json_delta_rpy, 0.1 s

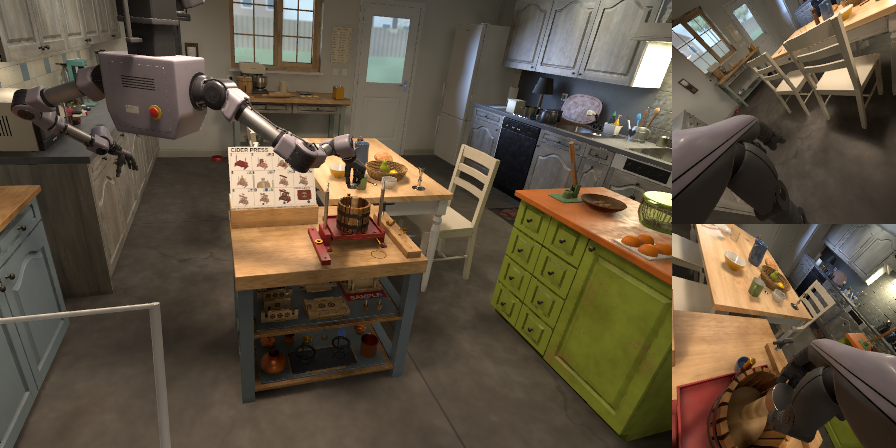R 453 -627 1027, -8 -4 -100, 93 -37 -6, 32, tips 15 23 124, 22 69 125, 5 70 125, -12 43 56, -28 40 51. L 331 482 951, 0 0 -100, -100 0 0, 96, tips 15 12 123, 26 -105 124, 5 -106 125, -16 -106 122, -40 -102 103. Base. Camera -1244 -961 1653, 88 20 -43, 26 -96 7

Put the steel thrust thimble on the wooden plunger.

{"right": {"position": {"x": 2.1, "y": -4.1, "z": -7.9}, "rotation": {"roll": 0.5, "pitch": -0.8, "yaw": -1.5}, "grip": 0.18}}
